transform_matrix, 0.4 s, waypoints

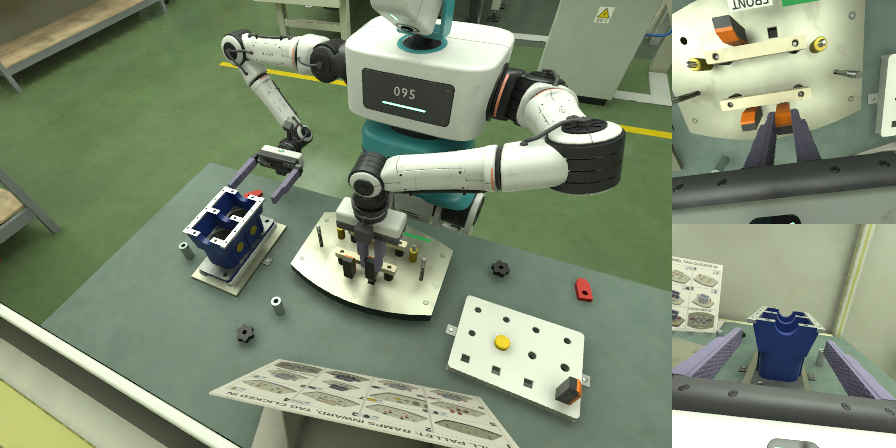R 346 -333 132, 100 9 0, 9 -100 0, 128. L 401 50 121, 0 0 -100, -9 100 0, 22. Base. Camera 819 276 796, -53 -39 -75, -51 85 -8
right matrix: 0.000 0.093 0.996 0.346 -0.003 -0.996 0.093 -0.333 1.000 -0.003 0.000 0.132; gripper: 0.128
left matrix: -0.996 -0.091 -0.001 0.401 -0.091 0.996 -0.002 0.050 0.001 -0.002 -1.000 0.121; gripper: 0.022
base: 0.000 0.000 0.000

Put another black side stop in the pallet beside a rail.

right matrix: 0.000 0.093 0.996 0.346 -0.003 -0.996 0.093 -0.334 1.000 -0.003 0.001 0.132
left matrix: -0.996 -0.090 0.002 0.401 -0.090 0.996 0.001 0.050 -0.002 0.001 -1.000 0.116; gripper: 0.000
